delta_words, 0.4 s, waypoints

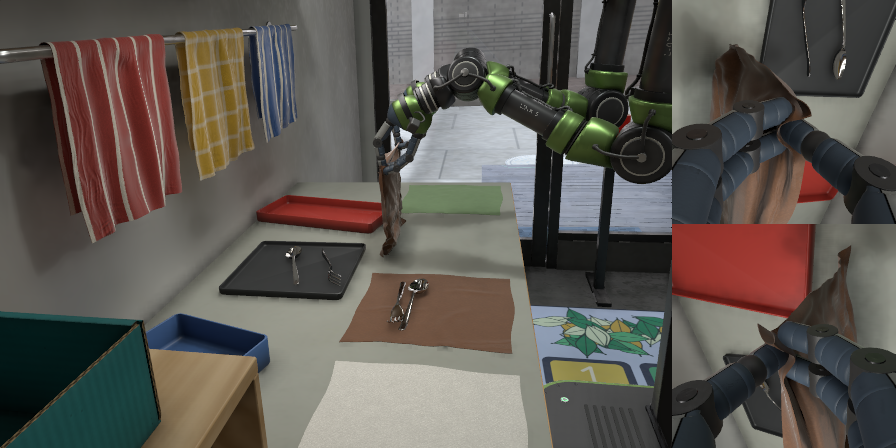R 142 294 1420, -44 89 10, 83 45 -33, 0, tips 0 -6 145, 12 5 147, -12 5 147. L 88 295 1202, -44 89 11, -89 -44 7, 0, tips 0 6 146, 12 -4 148, -12 -4 147. Base. Camera 515, -2 33 94, 100 6 0

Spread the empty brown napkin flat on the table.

R right 35 down 51 near 7 tipnear 1 tipright 5 open 1t500517492i500486493m500486493 L right 34 down 51 near 10 tipnear 1 tipright 5t500482490i500516492m500515492 B500500500
